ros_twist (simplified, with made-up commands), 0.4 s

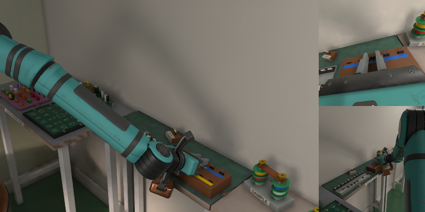R 1011 -8 54, 60 68 -42, 74 -67 -1, 22. Base. Camera 959 -1019 764, -7 88 -46, 100 8 1

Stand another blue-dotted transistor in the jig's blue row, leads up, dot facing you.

twist: {linear: {x: -0.069, y: -0.043, z: 0.061}, angular: {x: -0.23, y: 0.20, z: 0.00}}
gripper: {position: 0.022}
cmd_vel: {linear: {x: 0.000, y: 0.000}, angular: {z: 0.000}}
